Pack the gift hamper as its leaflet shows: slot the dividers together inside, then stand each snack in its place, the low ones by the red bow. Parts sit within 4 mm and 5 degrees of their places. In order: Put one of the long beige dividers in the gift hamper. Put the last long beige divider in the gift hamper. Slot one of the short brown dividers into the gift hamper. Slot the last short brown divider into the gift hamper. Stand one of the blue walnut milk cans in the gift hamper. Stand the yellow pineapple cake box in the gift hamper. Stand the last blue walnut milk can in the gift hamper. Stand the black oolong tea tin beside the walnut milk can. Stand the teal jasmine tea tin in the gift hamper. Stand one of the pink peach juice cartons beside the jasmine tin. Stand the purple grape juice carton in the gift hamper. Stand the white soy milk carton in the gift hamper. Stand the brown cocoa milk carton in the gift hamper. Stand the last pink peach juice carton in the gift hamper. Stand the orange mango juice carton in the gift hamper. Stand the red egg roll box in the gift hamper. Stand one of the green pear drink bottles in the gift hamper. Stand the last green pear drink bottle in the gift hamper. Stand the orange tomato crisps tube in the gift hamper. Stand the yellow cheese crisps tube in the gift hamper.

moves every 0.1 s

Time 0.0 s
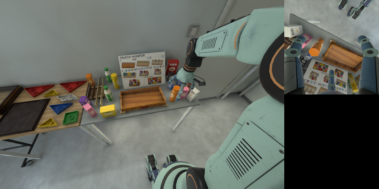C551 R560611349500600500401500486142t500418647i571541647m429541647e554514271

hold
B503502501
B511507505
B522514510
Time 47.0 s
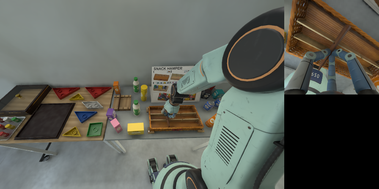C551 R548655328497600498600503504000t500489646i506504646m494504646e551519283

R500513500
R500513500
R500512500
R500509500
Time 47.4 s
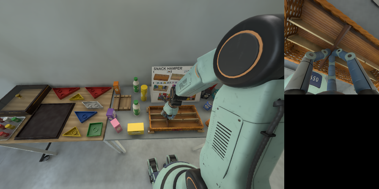C551 R548661328497600498600503504000t500489646i506504646m494504646e551522288

R500506500
R500505500
hold
hold
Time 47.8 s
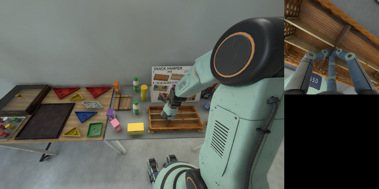C551 R548662328497600498600503504000t500489646i505504646m494504646e551523290

hold
Rt500510495i489493493m511493493
Rt500503499i496497498m504498498
Rt500499500i501501500m499500500
Rt500497500i503502500m497501500
Rt500497499m497501499
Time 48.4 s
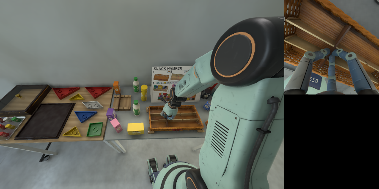C551 R548662328497600498600503504005t500486647i506505646m492505646e551523290

Ri503501500
Rm498501500
Rt500501500i504501501
R500500500
R500495500i504501501m498501501
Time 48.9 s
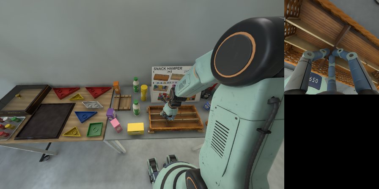C551 R548662328497600498600503504007t500486646i508506645m491506645e551523289

R500490500i504501501
R500488500i503501501m498501501
R500490500
R500495500m498501500
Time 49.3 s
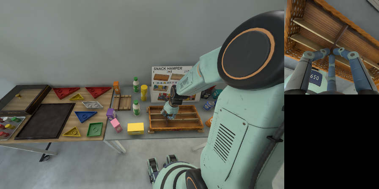C551 R548657328497600498600503504010t500486646i511507646m489507646e551521286

R500499500
Rm499500500
Ri501500500
R498498501t500496500i504502500m497501500
R491491504
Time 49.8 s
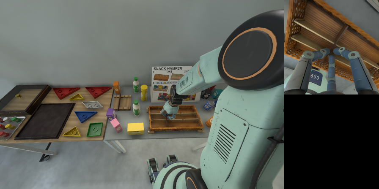C551 R547656329497600498600503504014t500484646i513508646m487508646e551520285

R482483507
R470478512
R460475515
R456473517
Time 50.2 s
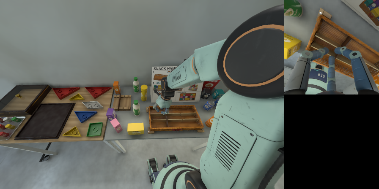C551 R532646334497600498600503504019t500482646i515509646m485508646e548518281

R456473518
R457474518500501500500
R455474518
R456474517
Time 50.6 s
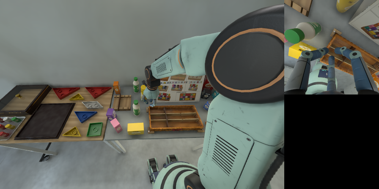C551 R513634342498600498600502503019t500482646i515509646m485508646e542519280

R456474517
R454480518500500500500
R453488519
R453501519
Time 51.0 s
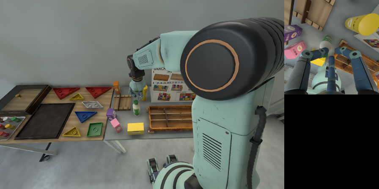C551 R493627350498600498600502503019t500482646i515509646m485508646e535523285

R454514519501500500500
R457524517
R459530516
R460533516
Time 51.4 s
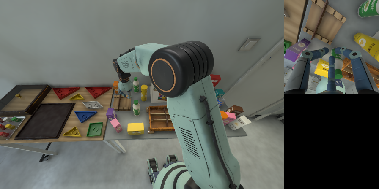C551 R474638357499600498600501503019t500482646i515509646m485508646e522534295

R460534516
R462532515
R464531514
R476526510501500500500
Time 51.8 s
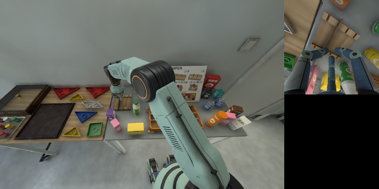C551 R457651363500600498600501503019t500482646i515509646m485508646e510551303

R487520506
R495511503
R499504501
R500501500
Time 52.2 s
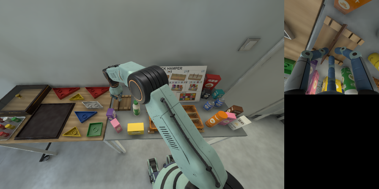C551 R455655364499600499600501503019t500482646i515509646m485508646e507557305

hold
hold
R500507500
R500513500
R501515500
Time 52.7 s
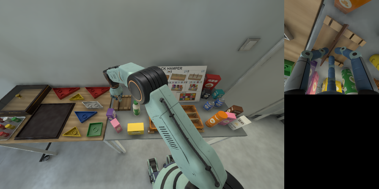C551 R455658364499600499600501503019t500482646i515509646m485508646e506558306

R501512500
R500507500
hold
hold
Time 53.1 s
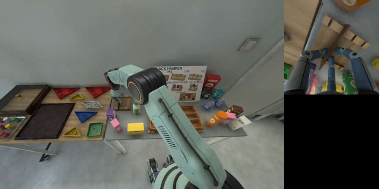C551 R455661364499600499600501503019t500482646i515509646m485508646e506560307

hold
Rt500504500i496498500m504498500
hold
Rt500504500i496498500
Rt500504500i496497500m504498500
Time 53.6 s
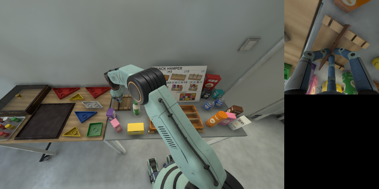C551 R455661364499600499600501503010t500487646i512507646m489507646e506560307

Rt500504500i496497500m504498500
Rt500504500i496497500m504498500
Rt500499500i496497500m500499500
Ri495497500m499500500
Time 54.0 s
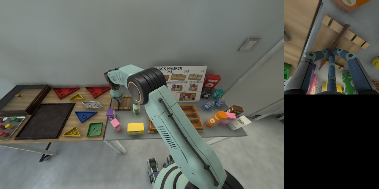C551 R455661364499600499600501503006t500487647i508505647m491506647e506559307

Rt500501499i496497499m501499499
Rt500508497i494496495m507495496
Rt500513494i489493491m513492492
Rt500515493i485490489m516490490
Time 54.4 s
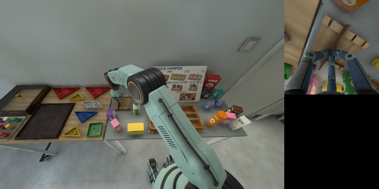C551 R455661364499600499600501503001t500489646i505505646m493505646e506560307

R501493500
R502481500
R510469497
R522461493
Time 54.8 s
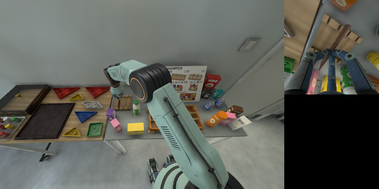C551 R459652363499600499600501503001t500490646i505504646m494504646e508554305

R530458491
R534457490500500500500
R535459490
R534459490
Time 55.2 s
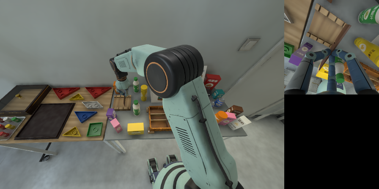C551 R473633359498600500600502503000t500490646i505504646m494504646e520537297

R536459490
R537460490
R540470489
R546483486
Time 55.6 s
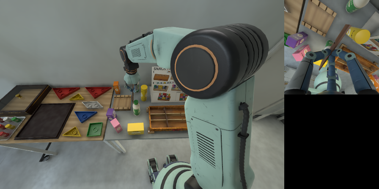C551 R490619354498600500600502503000t500490646i505504646m494504646e532525287

R551495485499500500500
R552503485
R552508485
R550512485
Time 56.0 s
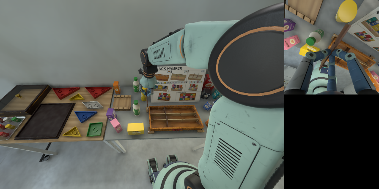C551 R513621347498600499600502503000t500490646i505504646m494504646e542518278

R550516485500500500500
R550517485
R549517485
R549517485
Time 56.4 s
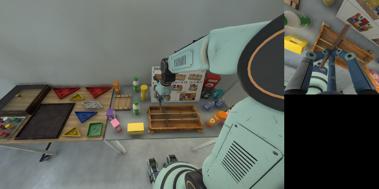C551 R535628341497600499600503503000t500490646i505504646m494504646e549515273

R550517485
R549517485
R550518485
R549517486500500500500
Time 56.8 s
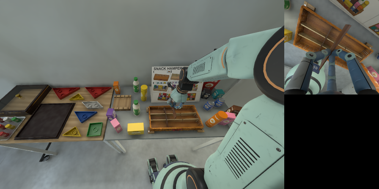C551 R557636334497600500600503503000t500490646i505504646m494504646e553514272

R548517486
R546518486
R536519489
R521519494
